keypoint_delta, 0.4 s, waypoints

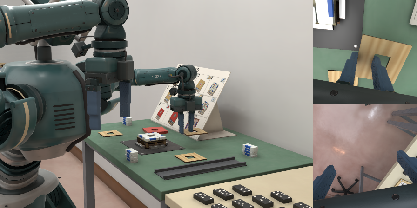R -91 184 858, 0 100 0, 39 0 92, 110. L 109 386 1575, 1 100 0, 95 -1 32, 26. Base. Camera 456, 0 18 98, 100 0 0

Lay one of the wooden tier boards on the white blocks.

R500500500 L394495517488501499508501498 B500500500
